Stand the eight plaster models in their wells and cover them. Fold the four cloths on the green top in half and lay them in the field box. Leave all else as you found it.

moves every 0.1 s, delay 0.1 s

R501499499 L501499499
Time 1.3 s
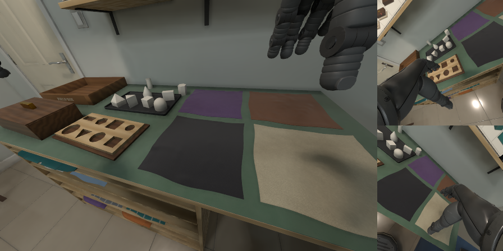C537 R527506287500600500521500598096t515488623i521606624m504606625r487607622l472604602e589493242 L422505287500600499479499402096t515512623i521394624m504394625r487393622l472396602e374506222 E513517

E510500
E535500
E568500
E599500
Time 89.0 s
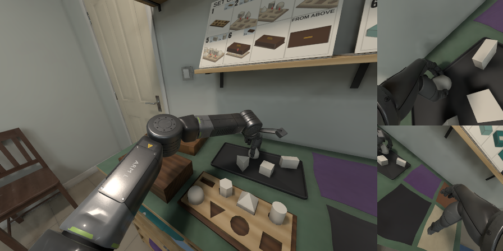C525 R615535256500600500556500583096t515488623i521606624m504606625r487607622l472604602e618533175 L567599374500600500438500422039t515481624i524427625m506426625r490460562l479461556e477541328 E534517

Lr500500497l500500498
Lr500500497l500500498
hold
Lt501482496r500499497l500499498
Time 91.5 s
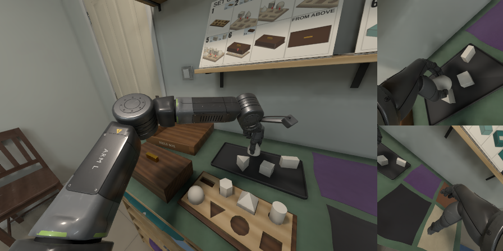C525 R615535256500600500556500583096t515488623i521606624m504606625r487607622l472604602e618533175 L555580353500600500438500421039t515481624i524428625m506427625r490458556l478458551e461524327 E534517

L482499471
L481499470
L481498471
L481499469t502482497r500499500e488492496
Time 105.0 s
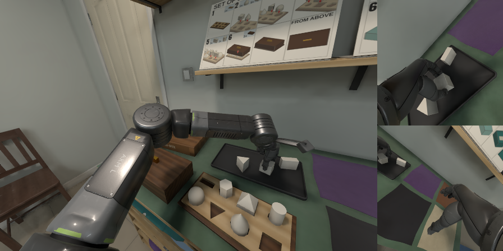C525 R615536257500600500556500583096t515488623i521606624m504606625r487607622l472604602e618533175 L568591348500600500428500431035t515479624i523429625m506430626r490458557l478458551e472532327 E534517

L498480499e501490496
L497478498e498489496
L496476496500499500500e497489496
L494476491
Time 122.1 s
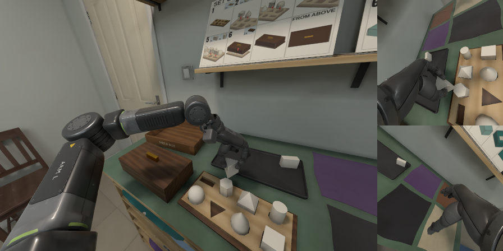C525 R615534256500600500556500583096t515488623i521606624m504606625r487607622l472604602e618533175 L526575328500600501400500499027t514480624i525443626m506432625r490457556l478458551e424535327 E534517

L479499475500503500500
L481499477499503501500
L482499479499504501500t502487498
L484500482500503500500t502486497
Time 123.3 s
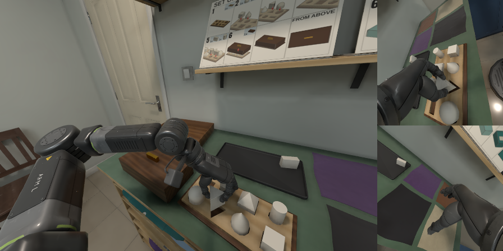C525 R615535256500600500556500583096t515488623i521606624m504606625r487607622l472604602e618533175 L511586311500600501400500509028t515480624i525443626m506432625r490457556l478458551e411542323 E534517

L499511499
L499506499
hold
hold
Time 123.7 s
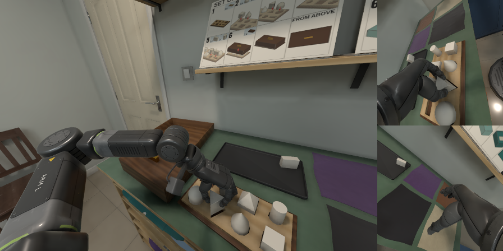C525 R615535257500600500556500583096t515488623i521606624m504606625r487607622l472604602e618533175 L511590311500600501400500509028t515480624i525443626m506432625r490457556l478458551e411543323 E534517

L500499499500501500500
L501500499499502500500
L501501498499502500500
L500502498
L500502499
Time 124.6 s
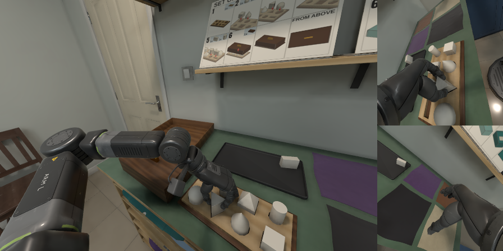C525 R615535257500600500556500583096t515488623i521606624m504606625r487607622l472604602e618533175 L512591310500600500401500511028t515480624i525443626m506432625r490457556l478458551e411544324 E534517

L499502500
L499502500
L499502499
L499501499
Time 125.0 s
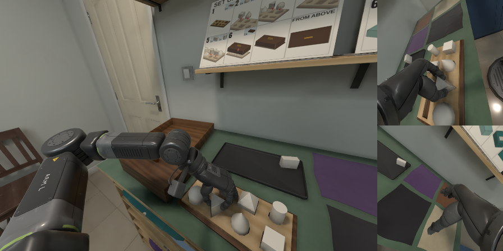C525 R615535257500600500556500583096t515488623i521606624m504606625r487607622l472604602e618533175 L512593310500600500401500511028t515480624i525443626m506432625r490457556l478458551e411544324 E534517

L499501499
L500502500t501489498
L500502500t501488498m500505498
L499499499t501485497i498508497m500506498
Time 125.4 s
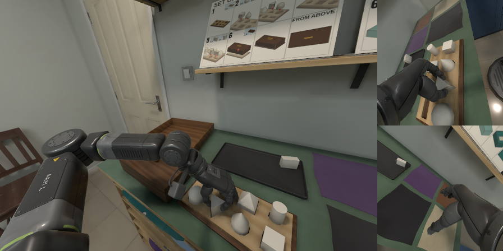C525 R615535257500600500556500583096t515488623i521606624m504606625r487607622l472604602e619533175 L512594310500600500401500511028t515481624i524443626m506433625r490457556l478458551e412544324 E534517

hold
hold
hold
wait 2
Lt502488498i498507498m500505498
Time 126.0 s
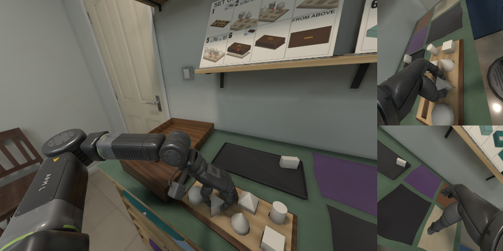C525 R615535257500600500556500583096t515488623i521606624m504606625r487607622l472604602e618533175 L512593310500600500401500511030t514482624i525442626m506432625r490457556l478458551e411544324 E534517

Lt501495499i499503499m500502499
Lt500501500i500499500m500499500
Lt500501500m500499500
Lt500501500i500498500m500498500
Lt500502500i500498500m500498500
Lt500504500i500495500m500495500r500500501
Lt501509500i500485499m500488500r500501502l501502503
Lt501507500i499480499m500488500r500502506l501502506
Lt501503500m500494500r500501504l500501504
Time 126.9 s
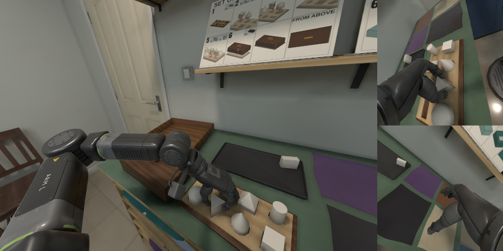C525 R615535257500600500556500583096t515488623i521606624m504606625r487607622l472604602e618533175 L512593310500600500401500511045t514488624i525432626m506423625r490458557l479460552e411544324 E534517

Lt501498500l500501502
Lt501496500i500498500r500502503l500500502
Lr500502504
hold
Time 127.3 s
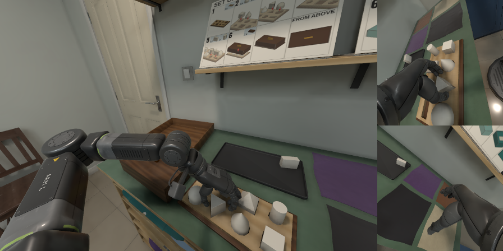C525 R615535257500600500556500583096t515488623i521606624m504606625r487607622l472604602e618533175 L512593310500600500401500511052t515487624i524420625m506420625r490460562l478461557e411544324 E534517

Lr500500502l500500502
hold
Lr500499501
Lr500499501l501500501
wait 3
L499495500
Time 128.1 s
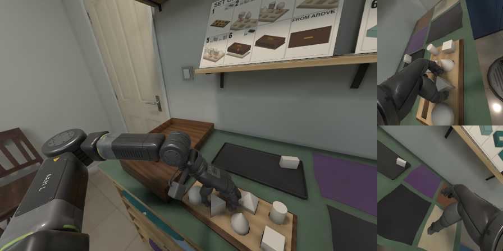C525 R615535257500600500556500583096t515488623i521606624m504606625r487607622l472604602e618533175 L512593310500600500401500511051t515486624i524420625m506420625r490460566l479461559e411544324 E534517

L499489500
L499484499
L499483499
L500480499
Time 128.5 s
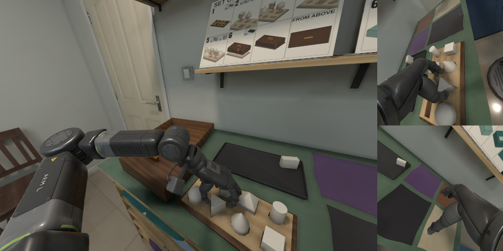C525 R615535257500600500556500583096t515488623i521606624m504606625r487607622l472604602e618533175 L512588310500600500401500511051t515486624i524420625m506420625r490460566l479461559e411543324 E534517

L499478499
L500483499
L500492500
L501497501
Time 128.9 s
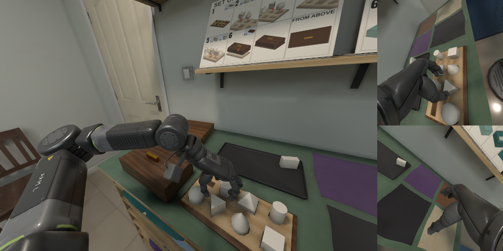C525 R615535257500600500556500583096t515488623i521606624m504606625r487607622l472604602e618533175 L512581310500600500401500511051t515486624i524420625m506420625r490460566l479461559e412541324 E534517

L502499501500499500500
L504499501500497500500
L506499503500496500500
L508499504500496500500
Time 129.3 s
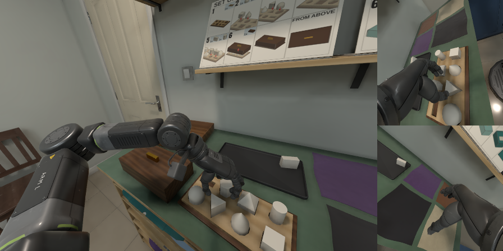C525 R615535257500600500556500583096t515488623i521606624m504606625r487607622l472604602e618533175 L514581311500600500400500508051t515486624i524420625m506420625r490460566l479461559e414540324 E534517

L510499505500495500500
L513499506501493500500e511490503
L515499507501492499500
L517498508500491499500
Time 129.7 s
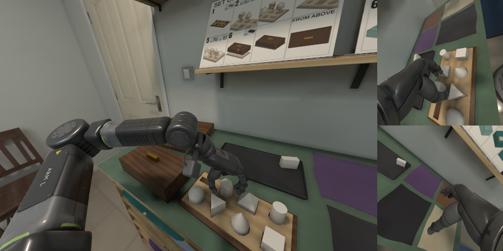C525 R615535257500600500556500583096t515488623i521606624m504606625r487607622l472604602e618533175 L520581314500600501400500498051t515486624i524420625m506420625r490460566l479461559e419537326 E534517

L519499509500490500500
L522499511500489500500
L524499512500488500500
L526498513500486499500
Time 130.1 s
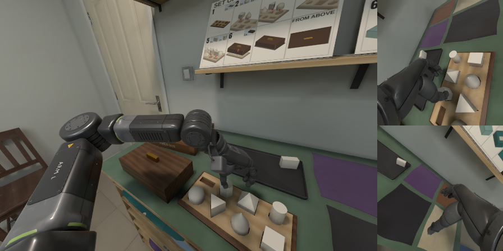C525 R615535257500600500556500583096t515488623i521606624m504606625r487607622l472604602e618533175 L529582319499600500402499482051t515486624i524420625m506420625r490460566l479461559e428534328 E534517

L528498514501485499500e530487502
L530499515501484499500e535487501
L532499516500484500500e537490501
L534498517500483500500e539489499
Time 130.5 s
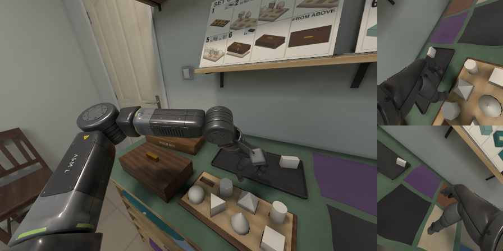C525 R615535256500600500556500583096t515488623i521606624m504606625r487607622l472604602e618533175 L543581326499600500409499460051t515486624i524420625m506420625r490460566l479461559e443528329 E534517

L534499518500482499500
L535499518501482499500
L535500518501481500500
L535499518500481499500
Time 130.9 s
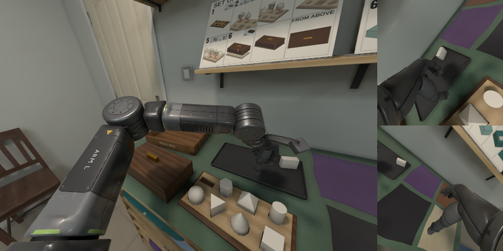C525 R615535256500600500556500583096t515488623i521606624m504606625r487607622l472604602e618533175 L558581334499600500423499436051t515486624i524420625m506420625r490460566l479461559e461526327 E534517

L535499518500482499500e543498489
L534499518501483500500
L533498517501483500500
L533499517500483499500
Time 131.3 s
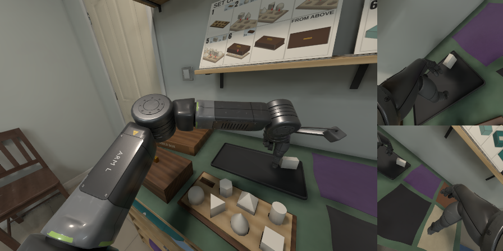C525 R615535256500600500556500583096t515488623i521606624m504606625r487607622l472604602e618533175 L574581342499600500443499418051t515486624i524420625m506420625r490460566l479461559e480527322 E534517

L531499517500483499500
L529499516501484500500
L527498514501486500500
L524498512501487499500e542523474
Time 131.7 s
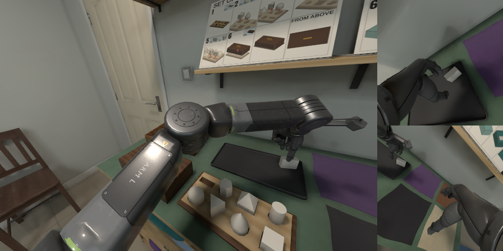C525 R615535257500600500556500583096t515488623i521606624m504606625r487607622l472604602e618533175 L587581350499600500463499407051t515486624i524420625m506420625r490460566l479461559e499533313 E534517

L521499511501489499500e543527470
L512500508500493500500e531521474
L503499503
L498498501501499499500
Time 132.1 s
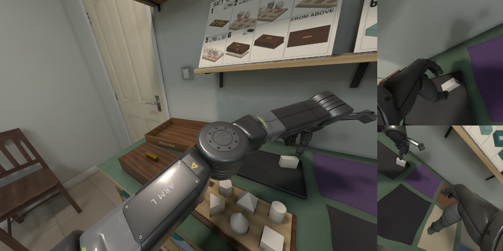C525 R615535256500600500556500583096t515488623i521606624m504606625r487607622l472604602e617533175 L593581352499600499474499403051t515486624i524420625m506420625r490460566l479461559e511540303 E534517

hold
hold
L499505500t500499500i500501500
L499511500t500495500i500505500m500504500
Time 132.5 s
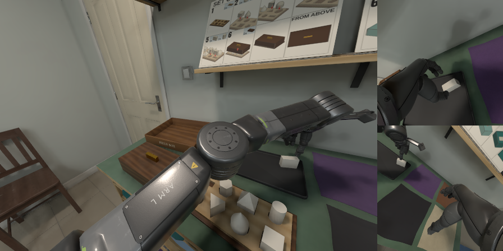C525 R615534256500600500556500583096t515488623i521606624m504606625r487607622l472604602e618533175 L593582353500600500474500403051t515486624i524420625m506420625r490460566l479461559e511540304 E534517

L498515501e501512504
L497517502500499500500i500505500m501504500e501516504
L497519501t500497500i500503500m501504500e501516504
L498519500t500499500i500501500m500500501e500513503
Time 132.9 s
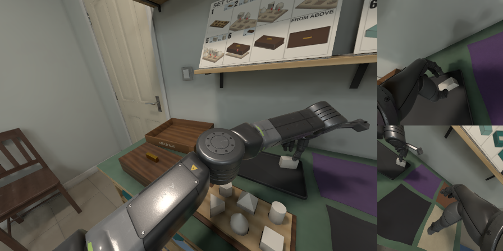C525 R615535256500600500556500583096t515488623i521606624m504606625r487607622l472604602e618533175 L593590354500600500475500403041t515481624i524426625m507425625r490460566l479461559e510546306 E534517

L498515499t500494499i499503500m500502500r500500499l500500499e500510503
L498511499t500501500i499500500m499500500r500500501l500501500
L498506499t500496500i500502500m500503500r500500499l500500499
Lt500501500i501500500m500502500r500500501l500500501
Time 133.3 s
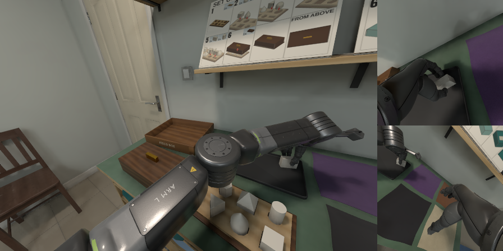C525 R615535256500600500556500583096t515488623i521606624m504606625r487607622l472604602e618533175 L593595353500600500475500403037t515479624i523427625m506426625r490460566l479461559e509549308 E534517

Lt500497500i500501500m500501500r500500499l501500500
Lt500501500i500499500r500500501l500500501
hold
hold
hold
L498498500
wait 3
Lt500496500i500504500m500504500
hold
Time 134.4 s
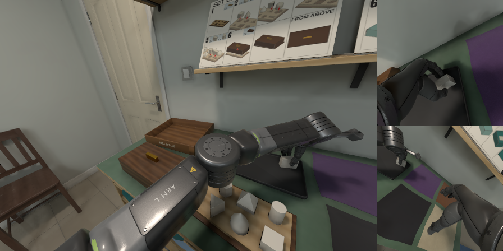C525 R615535256500600500556500583096t515488623i521606624m504606625r487607622l472604602e618533175 L593595354500600500475500403037t515479624i524427625m506427625r490460567l478461560e509549308 E534517

Li500504500m500504500
Lt500497500i500504500m500504500
Lt500497500i500504500m500504500
Li500504500m500504500
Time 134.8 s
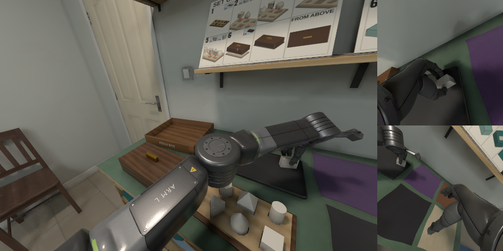C525 R615535256500600500556500583096t515488623i521606624m504606625r487607622l472604602e618533175 L593595354500600500475500403027t516474624i524432625m506432625r490460567l478461560e509549308 E534517

Lt499497500i500504500m500504500
Lt499497500i500504500m500504500
Lt500497500i500504500m500504500
Lt500501500i500505500m501500500
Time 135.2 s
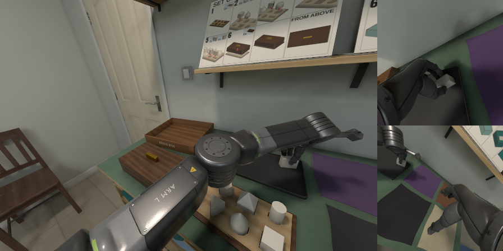C525 R615535256500600500556500583096t515488623i521606624m504606625r487607622l472604602e618533175 L593595354500600500475500403020t515472624i524437625m506437625r490460567l478461560e509549308 E534517

Lt501495499i500502499m500502499r500500499l501500499
L498499499t501488497i499504499m500505498r500500497l501500497
Lt502481495i499506498m499508497
Lt502483495r500500497
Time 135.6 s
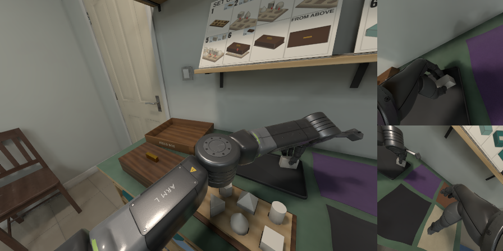C525 R615535256500600500556500583096t515488623i521606624m504606625r487607622l472604602e618533175 L593595354500600500475500403018t515471624i524438625m506438625r490460565l479461558e509549308 E534517

Lt501483495i499509497m500509497r500500497l501500497
Lr500500497
Lr500500497
Lr500500497l500500498
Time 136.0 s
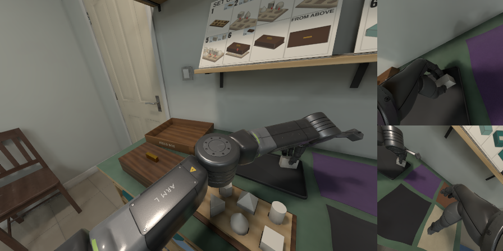C525 R615535256500600500556500583096t515488623i521606624m504606625r487607622l472604602e618533175 L593595354500600500475500403017t515470624i524438625m507438625r490460561l479461555e509549308 E534517

hold
Lr500499497l500500498
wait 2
L498493499r499499499l500499499
L498488499
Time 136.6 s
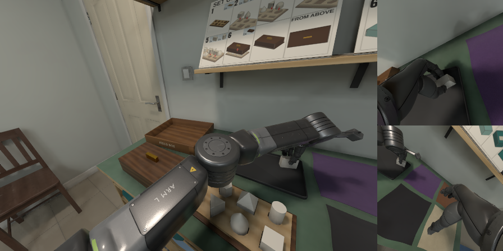C525 R615535256500600500556500583096t515488623i521606624m504606625r487607622l472604602e618533175 L593595354500600500475500403017t515470624i524438625m507438625r491459557l479461552e509548308 E534517

L498484500
L498483500r500499499l500499499
L498482499
L498482499
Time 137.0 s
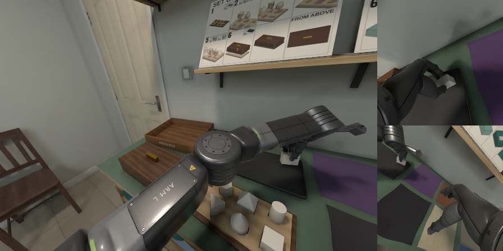C525 R615535256500600500556500583096t515488623i521606624m504606625r487607622l472604602e618533175 L593589354500600500475500403017t515470624i524438625m507438625r490458557l478459551e510545307 E534517

L496480499500501500500
L493479499500502500500
L488479498500504500500
L483483497500505500500
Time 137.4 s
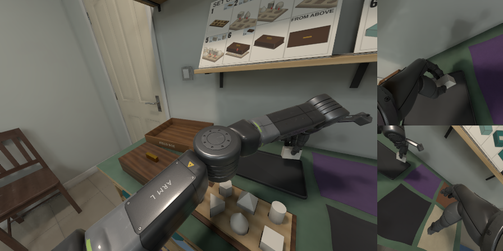C525 R615535256500600500556500583096t515488623i521606624m504606625r487607622l472604602e618533175 L591581353500600500473500404017t515470624i524438625m507438625r490458556l478459551e507541309 E534517

L481489497500504500500
L480495496500504500500e476492518
L479498496500504500500e474492517
L477498496500503500500
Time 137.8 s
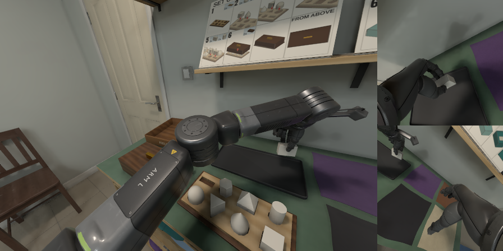C525 R615535256500600500556500583096t515488623i521606624m504606625r487607622l472604602e618533175 L584577352500600501467501406017t515470624i524438625m507438625r490458556l478459551e495537317 E534517

L474498495499503500500
L472499495499504500500
L471499495500504500500
L469499495500503500500
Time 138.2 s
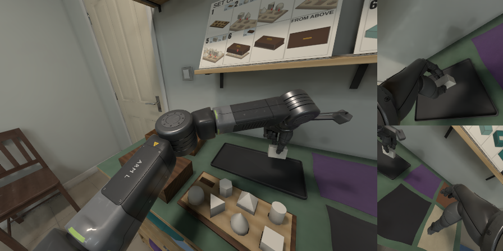C525 R615535256500600500556500583096t515488623i521606624m504606625r487607622l472604602e618533175 L573578350500600501462500408017t515470624i524438625m507438625r490458556l478459551e482536325 E534517

L468498494500503500500
L466498494500503500500
L465498494499503500500
L465498494499503500500e467497507
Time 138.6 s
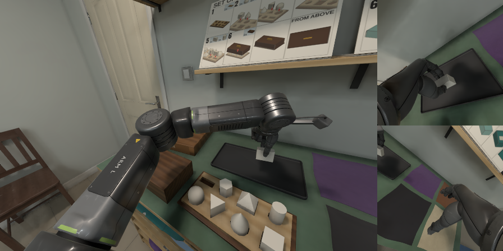C525 R615535256500600500556500583096t515488623i521606624m504606625r487607622l472604602e618533175 L559578347500600501458501409017t515470624i524438625m507438625r490458556l478459551e468537330 E534517

L465498494500503500500
L465499494500503501500
L465499494
L464499494499502500500
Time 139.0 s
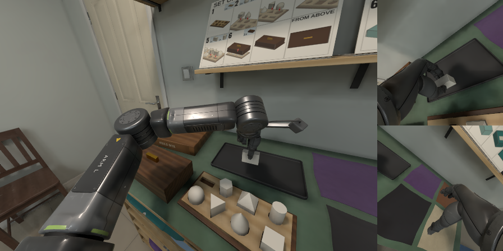C525 R615535256500600500556500583096t515488623i521606624m504606625r487607622l472604602e618533175 L545577345500600501454501411017t515470624i524438625m507438625r490458556l478459551e453536332 E534517

L465499494500503500500
L467499494500503500500
L469499494500503500500
L470499495500503501500e470501497
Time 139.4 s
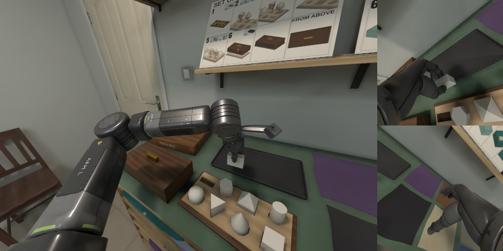C525 R615535256500600500556500583096t515488623i521606624m504606625r487607622l472604602e618533175 L531577342500600501450501413017t515470624i524438625m507438625r490458556l478459551e438538332 E534517

L471498495500503501500t502483495m499509496r500499499l500499500
L473498495499503500500
L475499495499503500500
L477499496500503500500
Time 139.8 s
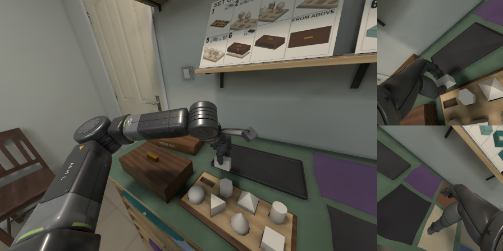C525 R615535256500600500556500583096t515488623i521606624m504606625r487607622l472604602e618533175 L519577340500600500446500416017t515470624i524438625m507438625r490457556l478458551e426540329 E534517

L480499496500503500500
L481501497500503501500
L483506497500503501500
L484511497500503500500
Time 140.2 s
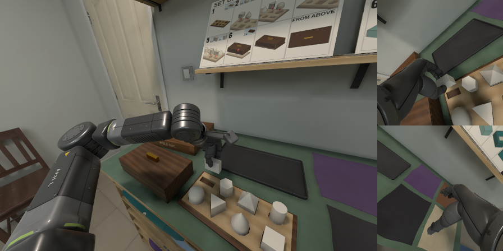C525 R615535256500600500556500583096t515488623i521606624m504606625r487607622l472604602e618533175 L510578338500600501443500418017t515470624i524438625m507438625r490457556l478458551e418543327 E534517

L488515498500502500500
L493516498
L497515499500501500500
L499513499
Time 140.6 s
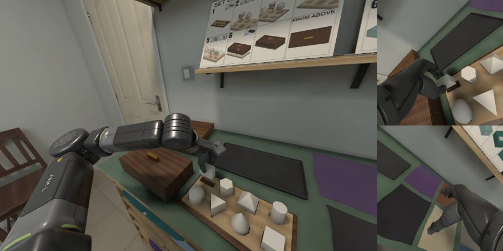C525 R615535257500600500556500583096t515488623i521606624m504606625r487607622l472604602e619533175 L507585338500600501440500420017t515470624i524438625m507438625r490457556l478458551e414547326 E534517

L500512499
L500511499e499501500
L499507499
hold
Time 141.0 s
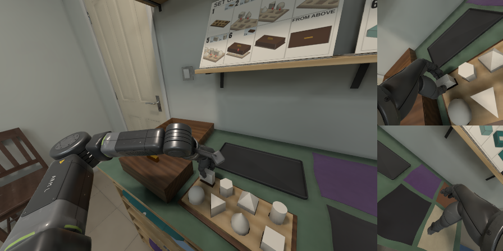C525 R615535256500600500556500583096t515488623i521606624m504606625r487607622l472604602e618533175 L507590338500600501440500420017t515470624i524438625m507438625r490457556l478458551e413547326 E534517

hold
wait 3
L500499499
hold
L500499500
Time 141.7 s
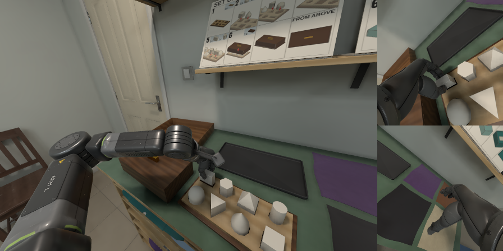C525 R615535256500600500556500583096t515488623i521606624m504606625r487607622l472604602e618533175 L507591338500600501440500420017t515470624i524438625m507438625r490457556l478458551e413548326 E534517

hold
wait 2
L499499498500501500500
L499500497
L499501498
